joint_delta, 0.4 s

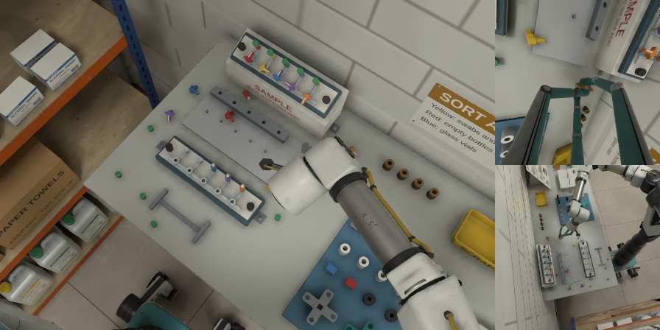R joints 87 51 -102 108 -127 60 -95, 601 -177 71, 54 3 -84, 82 -28 51, 17, tips 0 21 185, 11 5 200, -10 5 200. Torso joints 490. Base. Camera 191 -249 1006, 32 20 -92, 54 -84 0

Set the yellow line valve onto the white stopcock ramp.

R459476561429784450553485t500500500i494498498m507498498 B500500500
